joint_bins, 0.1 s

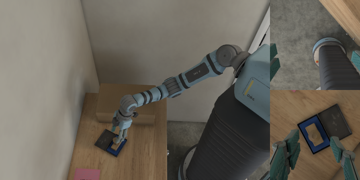R joints 35 27 70 23 -87 0, 524 -405 134, 34 -5 -94, -16 -99 0, 56. L joints 70 0 46 0 -115 0, 553 212 273, 0 0 -100, 0 -100 0, 120. Torso joints 485. Camera 810 97 1307, -37 -45 -82, -75 66 -2

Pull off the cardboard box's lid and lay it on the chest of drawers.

122 124 147 124 123 136 87 128 128 128 128 128 128 255 128
